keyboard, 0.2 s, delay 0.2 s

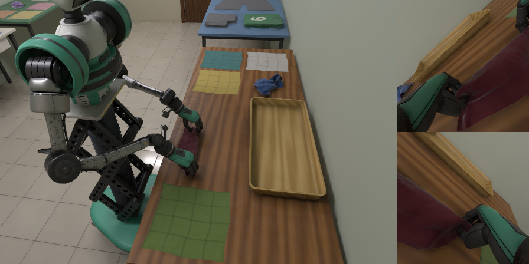R -75 886 762, 7 100 0, 99 -7 -8, 0, tips 17 46 120, 21 61 124, 4 61 124, -13 60 122, -28 62 110. L -57 885 1004, 6 100 -1, -97 6 22, 1, tips 17 -45 120, 21 -61 124, 4 -62 124, -13 -60 122, -28 -62 109. Base. Camera 1680, -2 66 75, 100 3 0

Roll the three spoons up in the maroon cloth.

R> f1 l1 thumb 1 1 0 index 0 -2 0 middle 0 -2 0 ring 0 -2 0 little 1 -2 0 L> l1 x1 index 0 1 0 middle 0 1 0
